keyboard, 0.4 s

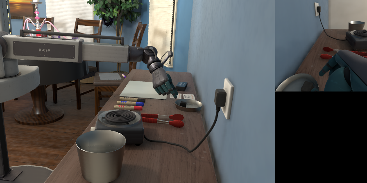R 174 341 1097, 63 76 -15, -23 0 -97, 15, tips 15 24 121, 15 71 123, 6 36 87, -9 31 78, -19 33 70. Camera 404, 1 29 96, 100 -3 0

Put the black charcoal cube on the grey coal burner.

> d22 f15 s2 e1
